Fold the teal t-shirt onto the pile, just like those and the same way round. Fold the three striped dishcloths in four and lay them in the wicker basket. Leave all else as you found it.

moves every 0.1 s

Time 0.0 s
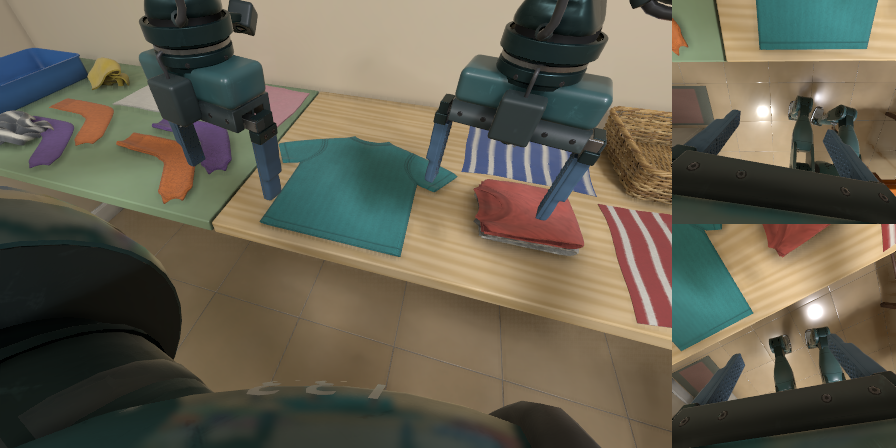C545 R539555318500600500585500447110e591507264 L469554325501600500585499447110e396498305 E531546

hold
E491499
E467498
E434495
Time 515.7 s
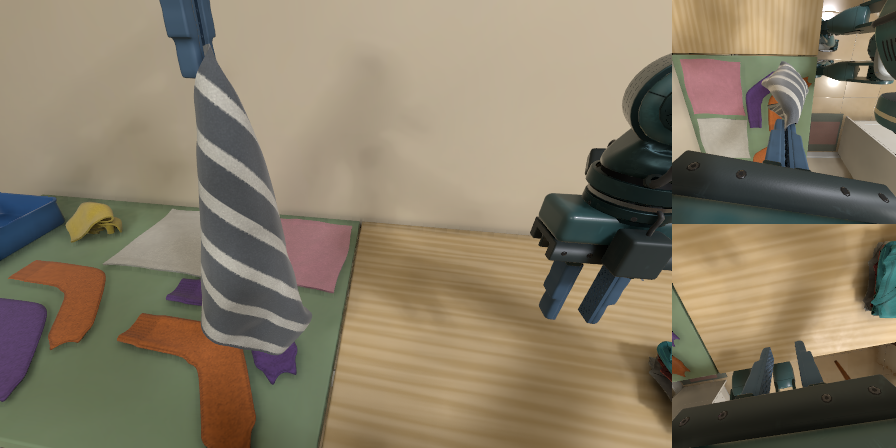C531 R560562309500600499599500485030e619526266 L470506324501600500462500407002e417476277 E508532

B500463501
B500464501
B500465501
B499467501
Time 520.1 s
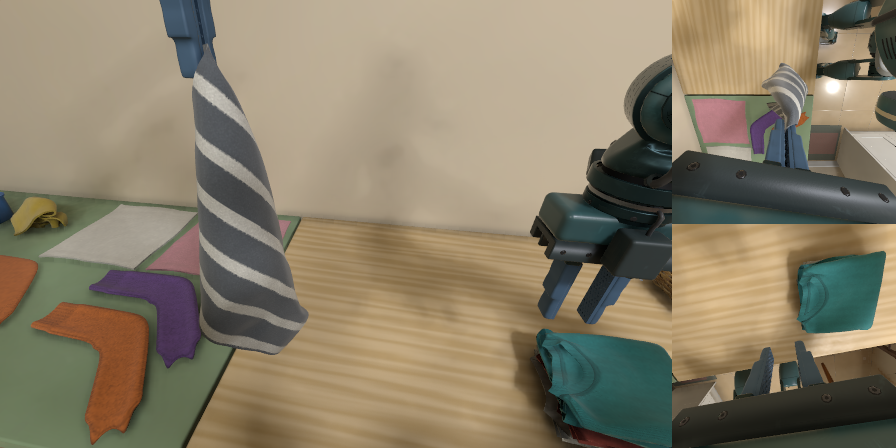C531 R560562309498600499599502483030e619526266 L470506324501600500460500408002e417476278 E508532

R495500501499505504500 L501500500500505500500
R494501501499506505500 L501500501500506500500
R493501500498507506500 L501500501500507500500
R492501501498509506500 L501500500500509500500
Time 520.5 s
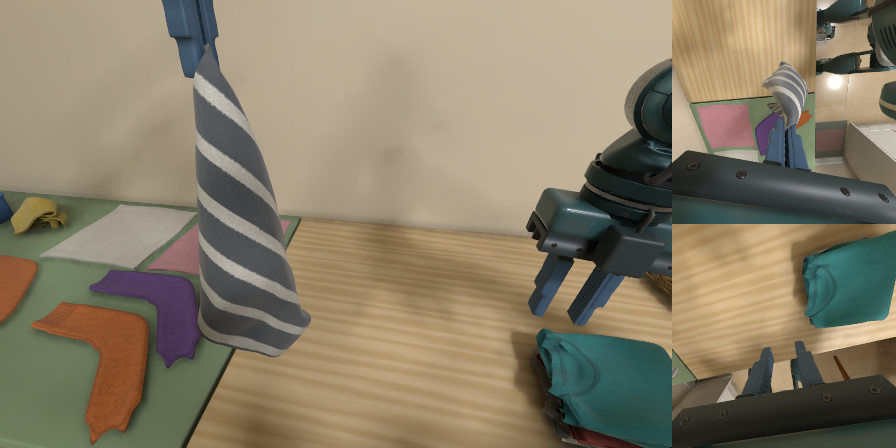C531 R557562310490599498596509473030e619527266 L471506325501600500451500413002e417476279 E508532

R491500502498510507500 L500500500500510500500
R490500502498510508500 L500500501500510500500
R490500502498510509500 L501500501500511500500
R489500502498510509500 L501500501500511500500
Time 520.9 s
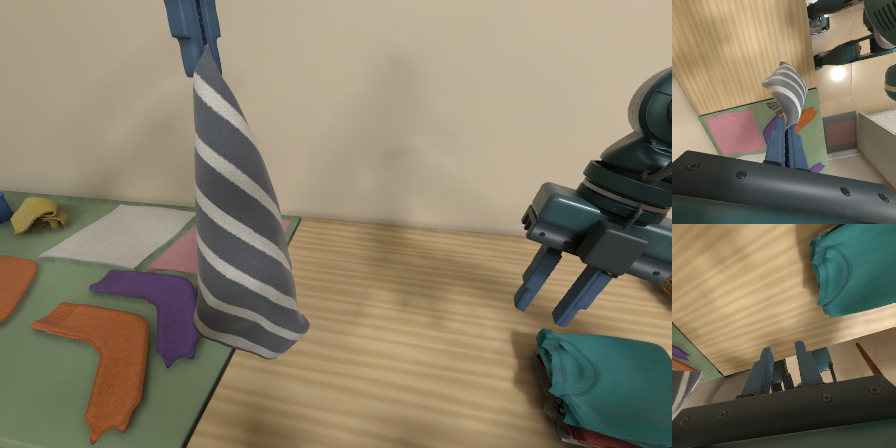C531 R553562310478597497589519459030e620529265 L471506325501600500438500422002e417477280 E508532

R489500502498511508500 L501500500500511500500
R490501502498511508500 L501501500500511500500
R490501502498511509500 L501501501500512500500
R490500502498511509500 L501500501500512500500
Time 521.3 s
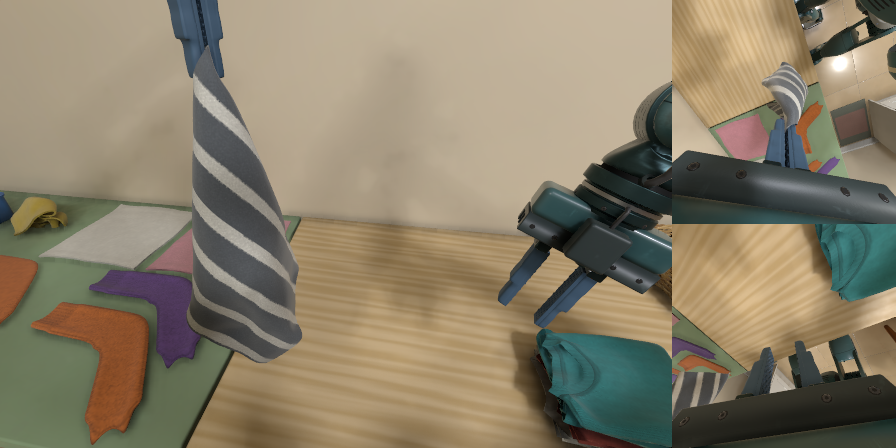C531 R548562311465594499578528444030e621531264 L471506325500600500426500433002e416478282 E508532

R489500502498511509500 L501500501500511500500
R489500502498510508500 L501500500500511500500
R490500503498510508500 L501500500500511500500
R490500503498511509500 L501500501500511500500
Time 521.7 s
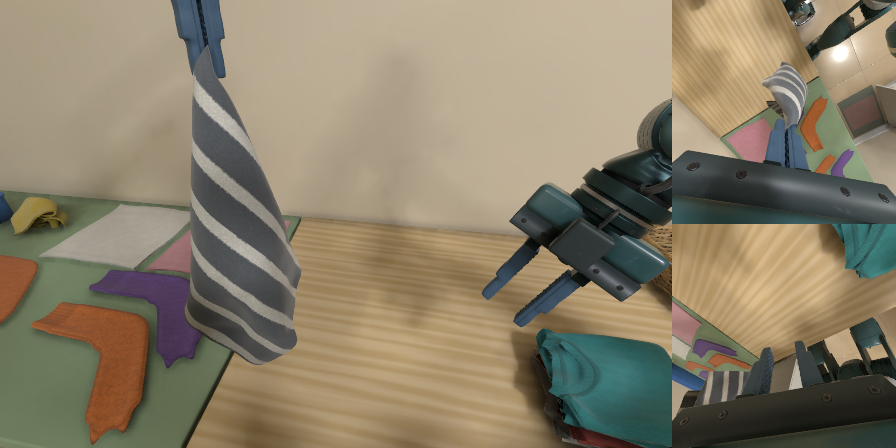C531 R544562312454589502565535432030e622533262 L472506325500600500416500446002e416479283 E508532

R490500503499511509500 L501500501500511500500
R489499503499511508500 L501500500499512500500
R489499503498511508500e503502495 L501500500499512500500
R490500502496509509500e503502495 L501500501500511500500
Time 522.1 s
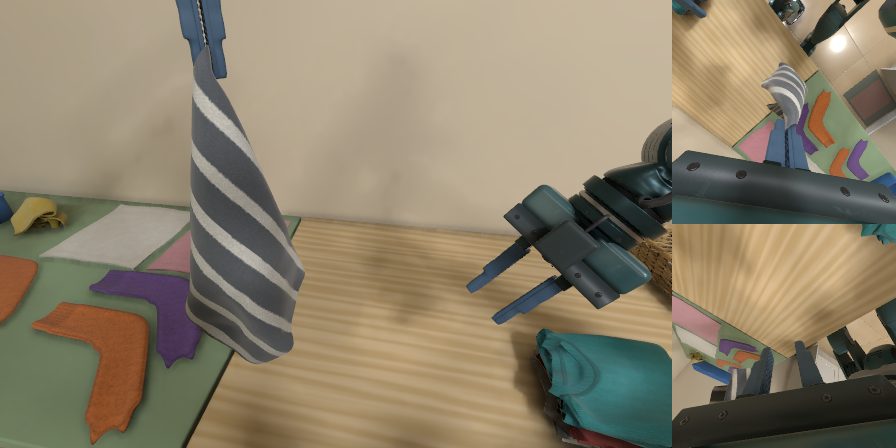C531 R539562314444583508548540422030e624535260 L472506325500600500408500461002e417480285 E508532

R490500501494507510497 L501500500500511500500
R490499502493507510497 L500500500500511500500
R489499502493507510500 L500500501500511500500
R489499501493506510500 L501500501500511500500
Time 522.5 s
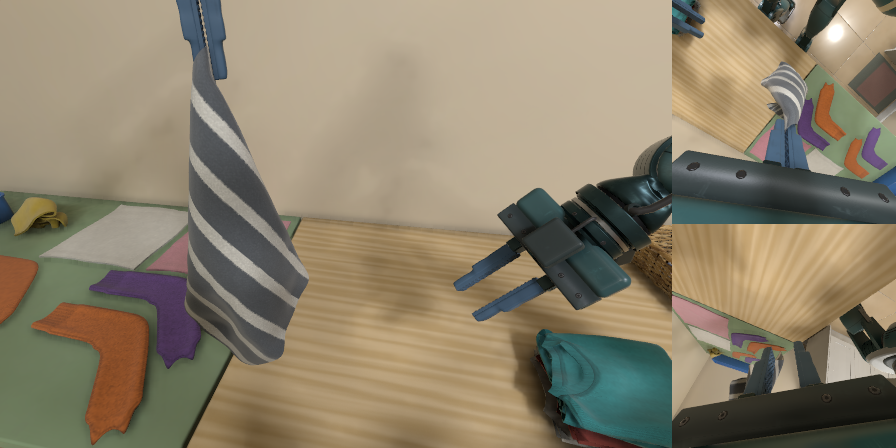C531 R535562314434574506534538414027e624537260 L472506326500600500403500476002e416481286 E508532

R490499501493506510500 L501500500500511500500e501500500
R490499502493506510500 L501500500500512500500
R490499502493506510500 L501500500500512500500
R489499502493506510500 L501500501500511500500
